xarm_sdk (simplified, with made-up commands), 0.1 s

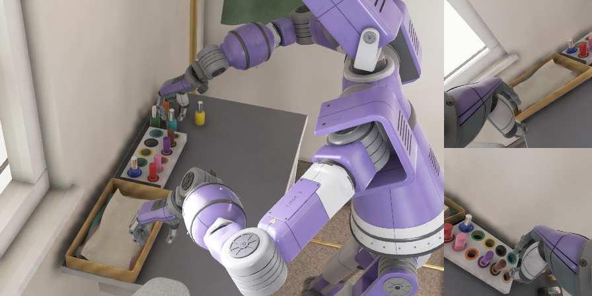R 550 -242 117, 1 -1 -100, 100 0 1, 28, tips 15 25 124, 24 68 125, 7 69 126, -10 41 66. L 441 215 118, 1 -1 -100, -100 0 -1, 42, tips 15 -18 124, 21 -75 125, 4 -75 125, -12 -76 122. Base. Camera 66 1254 1281, 17 -76 -63, -97 -25 4
right.set_servo_cartesian([550.3, -242.2, 117.3, 179.3, 0.5, 89.9])
right.set_gripper_position(251)
right.move_thumb(14.9, 25.2, 124.4)
right.move_index(24.1, 68.3, 125.4)
right.move_middle(6.6, 68.8, 125.7)
right.move_ring(-10.0, 40.5, 66.0)
left.set_servo_cartesian([441.0, 214.5, 118.4, -179.6, -0.3, -89.9])
left.set_gripper_position(370)
left.move_thumb(14.8, -18.5, 124.1)
left.move_index(21.0, -75.4, 125.3)
left.move_middle(4.1, -75.2, 124.9)
left.move_ring(-12.4, -75.8, 121.9)
base.move(0.0, 0.0, 0.0)

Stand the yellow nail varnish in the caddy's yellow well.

right.set_servo_cartesian([533.2, -296.1, 117.2, 179.5, 0.4, 89.9])
right.move_thumb(15.1, 25.2, 124.5)
right.move_index(24.1, 68.4, 125.3)
right.move_middle(6.6, 68.9, 125.6)
right.move_ring(-9.9, 40.5, 66.1)
left.set_servo_cartesian([440.9, 214.6, 118.4, -179.7, -0.3, -89.9])
left.set_gripper_position(372)
left.move_thumb(15.2, -18.2, 124.8)
left.move_index(21.0, -75.5, 126.1)
left.move_middle(4.0, -75.0, 124.9)
left.move_ring(-12.3, -75.3, 121.8)
base.move(0.0, 0.1, 0.0)
